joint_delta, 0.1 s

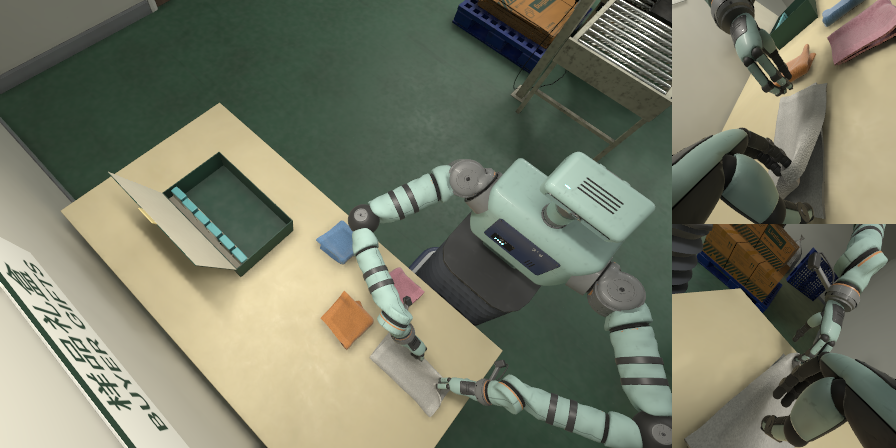R joints 66 43 -60 97 110 -70 -14, 460 -27 85, 0 0 -100, -4 100 0, 20, tips 13 24 104, 18 55 105, 4 56 105. L joints 83 66 -97 117 67 -34 42, 453 129 60, 0 0 -100, -60 80 0, 41, tips 13 -12 104, 18 -65 105, 3 -67 106. Torso joints 238. Base. Camera 766 -162 1257, -34 -23 -91, -69 72 7

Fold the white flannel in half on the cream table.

R499504502496504499497492t500502500i500498500m500497500 L464510524528438466580499t500499500i500499500m501502499
